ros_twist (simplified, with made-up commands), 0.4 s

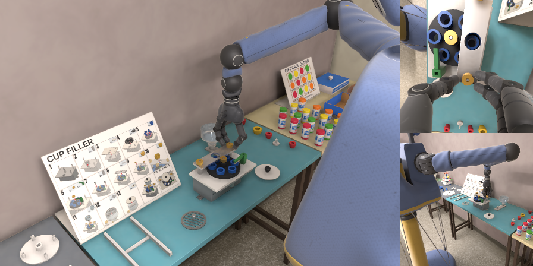R 681 -235 173, -1 0 -100, 100 7 -1, 31, tips 0 -27 176, 15 27 178, -15 27 178. Base. Camera -128 696 961, 62 -59 -52, -69 -72 -1

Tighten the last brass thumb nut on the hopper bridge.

twist: {linear: {x: 0.003, y: -0.005, z: 0.000}, angular: {x: 0.00, y: -0.01, z: 1.79}}
gripper: {position: 0.032}
thumb: {thumb_x: 0.000, thumb_y: 0.000, thumb_z: 0.000}
index: {index_x: 0.000, index_y: 0.000, index_z: 0.000}
middle: {middle_x: 0.000, middle_y: -0.002, middle_z: -0.001}
cmd_vel: {linear: {x: 0.000, y: 0.000}, angular: {z: 0.000}}
